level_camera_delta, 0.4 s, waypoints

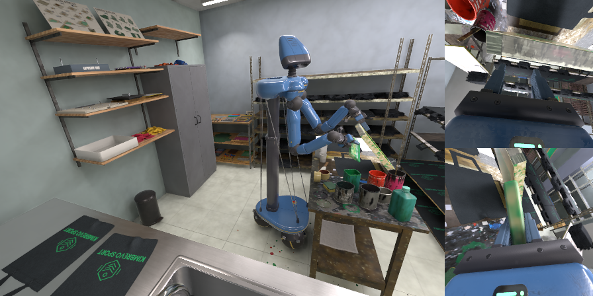R 896 572 1340, 86 43 27, 51 -70 -50, 26. L 1072 510 1501, 54 81 -25, 42 0 91, 55. Base. Camera 909, -3 36 93, 100 9 0

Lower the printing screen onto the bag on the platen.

R499498501500500500474 L459561519505499512500 B500500500
